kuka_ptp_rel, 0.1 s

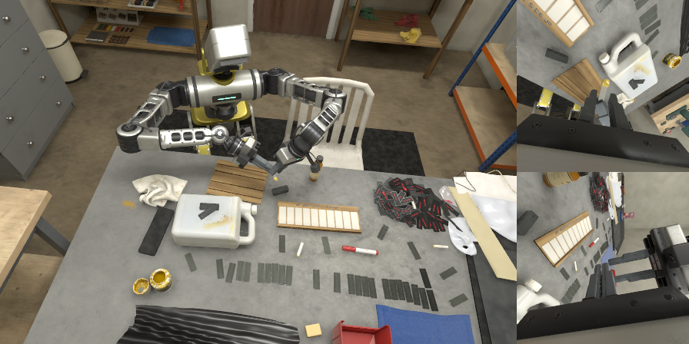R joints 103 31 -94 118 46 -38 -38, 461 82 956, 55 74 -40, 9 42 90, 1. L joints 106 33 -85 76 -58 92 69, 487 100 970, -10 -43 -90, 37 -85 36, 22. Torso joints 241. Base. Camera 1090 -158 1848, -56 18 -81, 25 97 4

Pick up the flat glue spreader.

R: PTP_REL {A1 -0.70, A2 1.15, A3 0.42, A4 0.14, A5 0.10, A6 -0.68, A7 1.32}
R: GRIP(0.2)
L: PTP_REL {A1 -0.44, A2 1.04, A3 0.34, A4 1.23, A5 -0.62, A6 0.12, A7 -3.19}
